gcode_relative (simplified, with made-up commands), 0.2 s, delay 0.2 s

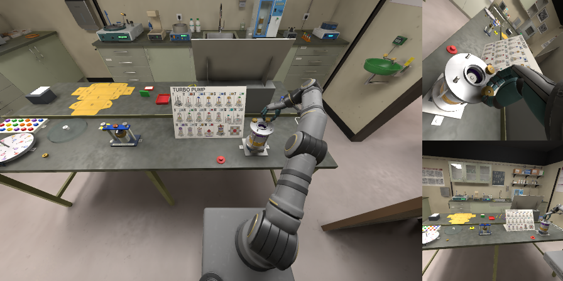R 574 -138 198, 2 5 -100, 32 95 5, 20, tips 13 23 104, 20 55 105, 6 55 105. Base. Head 0 50. Camera 17 158 687, 64 0 -77, 0 -100 0

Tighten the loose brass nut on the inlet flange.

G91 G1 X0.3 Y1.0 Z0.3 A0.1 B0.0 C-13.7 S4.9
M100 (thumb) 0.3 -2.0 0.8
M100 (index) 0.3 1.8 0.2
